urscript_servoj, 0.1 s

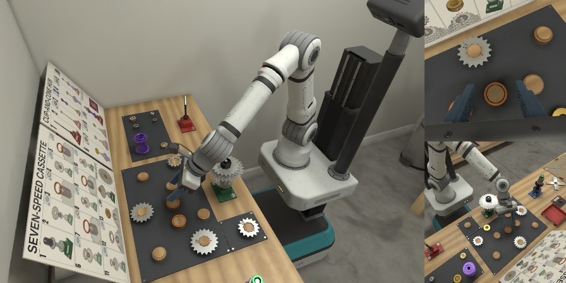R joints -23 17 106 -42 37 -106, 624 147 80, 54 -21 -82, -36 -93 0, 57. Torso joints 320. Camera 721 701 762, -28 -70 -66, -94 35 3
servoj([-0.4094, 0.3029, 1.8573, -0.7321, 0.6487, -1.8448])
rq_move(124)
set_torso([0.320])

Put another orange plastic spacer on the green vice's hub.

servoj([-0.3974, 0.3172, 1.8838, -0.7679, 0.5804, -1.8518])
